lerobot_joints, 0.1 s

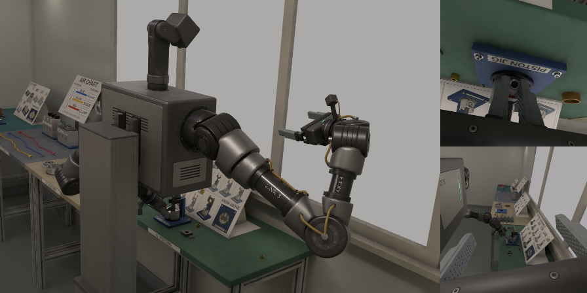R joints 17 56 43 130 -69 56 -108, 323 -314 618, 10 99 -7, 94 -7 33, 110. L joints -21 30 8 102 -27 -35 38, 407 441 41, 64 -1 -77, 2 100 0, 13. Torso joints 933. Base. Camera -778 -1217 920, 64 72 -26, 75 -65 6
{"right_j1.pos": 17.4, "right_j2.pos": 55.5, "right_j3.pos": 43.2, "right_j4.pos": 130.0, "right_j5.pos": -69.3, "right_j6.pos": 56.2, "right_j7.pos": -108.1, "right_grip.pos": 100, "left_j1.pos": -21.2, "left_j2.pos": 29.7, "left_j3.pos": 8.1, "left_j4.pos": 101.7, "left_j5.pos": -27.1, "left_j6.pos": -35.2, "left_j7.pos": 38.4, "left_grip.pos": 12, "t1.pos": 933.2, "forward.pos": 0.0, "left.pos": 0.0, "turn_left.pos": 0.0}

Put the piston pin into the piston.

{"right_j1.pos": 17.3, "right_j2.pos": 55.5, "right_j3.pos": 43.2, "right_j4.pos": 130.0, "right_j5.pos": -69.3, "right_j6.pos": 56.3, "right_j7.pos": -108.1, "right_grip.pos": 100, "left_j1.pos": -21.3, "left_j2.pos": 29.7, "left_j3.pos": 8.2, "left_j4.pos": 101.7, "left_j5.pos": -27.0, "left_j6.pos": -35.2, "left_j7.pos": 38.4, "left_grip.pos": 0, "t1.pos": 933.2, "forward.pos": 0.0, "left.pos": 0.0, "turn_left.pos": 0.0}
